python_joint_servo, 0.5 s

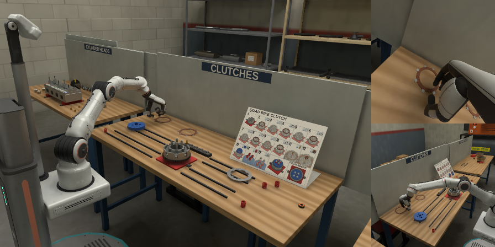R joints -30 50 53 -45 60 36, 799 357 38, -2 -1 -100, 99 -15 -2, 17, tips 24 39 154, 24 94 156, 9 62 105, -14 57 94, -31 55 84. Torso joints 389. Base. Camera -361 -1243 755, 62 69 -36, 75 -66 2
arm.servo_j([-0.531, 0.869, 0.927, -0.788, 1.053, 0.623])
arm.gripper.move(0.017)
arm.move_thumb(0.024, 0.039, 0.154)
arm.move_index(0.024, 0.094, 0.156)
arm.move_middle(0.009, 0.062, 0.105)
arm.move_ring(-0.014, 0.057, 0.094)
arm.move_little(-0.031, 0.055, 0.084)
torso.move(0.389)
base.move(0.000, 0.000, 0.000)

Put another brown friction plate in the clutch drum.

arm.servo_j([-0.546, 0.936, 0.829, -0.798, 1.089, 0.624])
arm.move_index(0.025, 0.094, 0.156)
arm.move_middle(0.008, 0.062, 0.105)
arm.move_little(-0.030, 0.055, 0.084)
